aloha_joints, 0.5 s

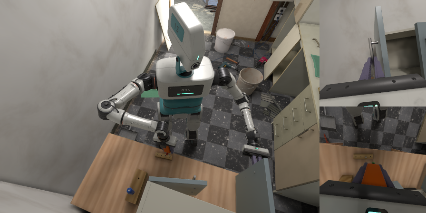R joints 108 40 -109 119 -86 70 -81, 407 -121 168, 10 11 -99, 38 92 14, 42. L joints -2 39 -1 102 -4 12 -135, 598 335 257, 93 -28 25, -29 -96 0, 11. Torso joints 394. Base. Camera 761 -130 1187, -56 -3 -83, 4 100 -6
[-0.044, 0.685, -0.017, 1.774, -0.075, 0.212, -2.351, 0.09, 1.879, 0.704, -1.906, 2.074, -1.494, 1.215, -1.414, 0.33, 0.394, 0.000, 0.000, 0.000]

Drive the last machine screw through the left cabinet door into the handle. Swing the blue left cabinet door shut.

[-0.045, 0.680, -0.013, 1.778, -0.076, 0.206, -2.353, 0.00, 1.896, 0.663, -1.925, 2.000, -1.383, 1.329, -1.508, 0.25, 0.394, 0.000, 0.000, 0.000]
